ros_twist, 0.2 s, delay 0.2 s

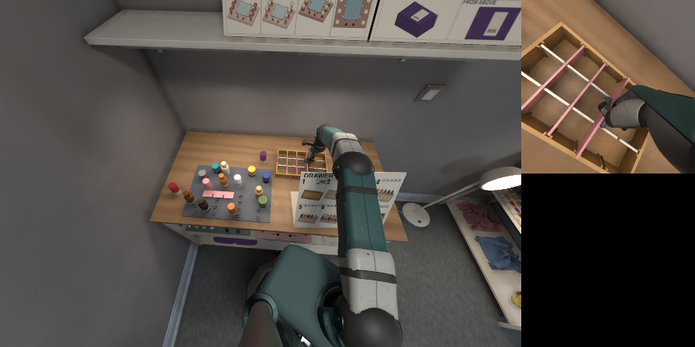R 603 307 45, -54 -23 -81, 74 33 -58, 0, tips 41 73 96, 20 42 117, 6 40 64. Base. Head 35 58. Camera -4 213 850, 43 30 -85, 58 -82 0

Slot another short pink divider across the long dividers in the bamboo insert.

twist: {linear: {x: 0.000, y: 0.000, z: 0.000}, angular: {x: 0.00, y: 0.00, z: 0.00}}
gripper: {position: 0.000}
thumb: {thumb_x: -0.005, thumb_y: 0.023, thumb_z: -0.020}
index: {index_x: 0.000, index_y: 0.000, index_z: 0.000}
middle: {middle_x: 0.000, middle_y: 0.000, middle_z: 0.000}
cmd_vel: {linear: {x: 0.000, y: 0.000}, angular: {z: 0.00}}
head: {pan: 0.00, tilt: 0.00}
